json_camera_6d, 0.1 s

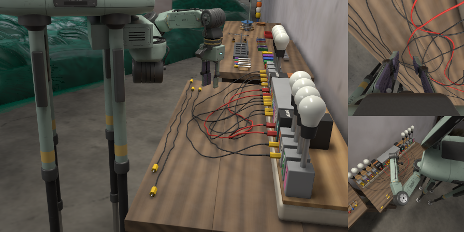R 145 -133 1569, 1 92 39, 71 27 -65, 34. Base. Camera 588, 2 -93 -37
{"arm": {"position": [0.145, -0.133, 1.569], "rotation": [0.704, -0.282, 0.652, 0.711, 0.269, -0.650], "gripper": 0.034}, "base": [0.000, 0.000, 0.000]}

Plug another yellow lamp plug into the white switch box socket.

{"arm": {"position": [0.139, -0.151, 1.620], "rotation": [0.632, -0.302, 0.713, 0.775, 0.251, -0.580], "gripper": 0.034}, "base": [0.000, 0.000, 0.000]}
